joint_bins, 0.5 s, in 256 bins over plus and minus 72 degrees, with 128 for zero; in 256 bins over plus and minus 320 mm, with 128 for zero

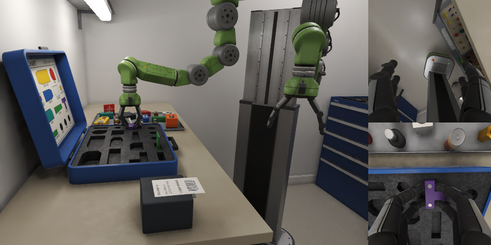R joints 36 -11 56 56 135 127 -39, 422 -443 914, 0 0 -100, -74 67 0, 15, tips 18 -15 146, 18 16 146, -18 16 146, -18 -15 146. L joints 6 -49 85 80 69 -158 164, 369 230 1026, 0 0 -100, 19 -98 0, 126, tips 18 74 147, 18 -74 147, -18 -74 147, -18 74 147. Torso joints 811. Base. Camera 1179 376 1225, -79 -55 -26, -58 82 3

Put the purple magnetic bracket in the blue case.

128 126 130 129 127 130 126 57 128 123 129 128 133 129 128 133 129 128 123 129 128 128 128 128 128 128 128 255 128 128 128 128 128 128 128 128 128 128 128 128 128 128 128 128
